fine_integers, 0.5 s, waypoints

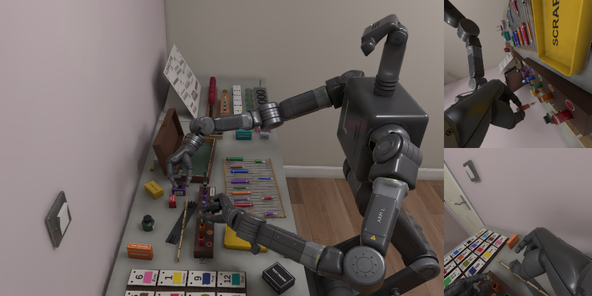R 630 111 181, -20 74 -64, 96 27 0, 11, tips 15 28 124, 15 65 125, 6 43 74, -10 40 66, -21 39 60. L 553 187 123, 89 -23 -39, 26 97 0, 1, tips 15 -36 124, 16 -59 125, 7 -45 63, -10 -42 56, -22 -41 51. Base. Camera 493 1087 980, 0 -83 -56, -100 -2 2
63048,11099,18063,-14268,-18850,-6700,1063,1542,2850,12447,1536,6490,12528,619,4336,7440,-967,4027,6583,-2141,3939,5962,55328,18672,12252,2538,19565,-1682,97,1486,-3624,12380,1567,-5940,12476,671,-4503,6299,-1036,-4189,5615,-2155,-4108,5136,0,0,0

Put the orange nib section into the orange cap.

63038,11113,18079,-14263,-18851,-6706,1025,1592,2808,12447,1537,6506,12529,608,4347,7461,-968,4026,6590,-2125,3948,5964,55050,18569,11269,2651,19656,-1528,13,1641,-5086,11846,1778,-4429,11918,667,-4510,6300,-1059,-4215,5574,-2109,-4105,5139,-7,1,0
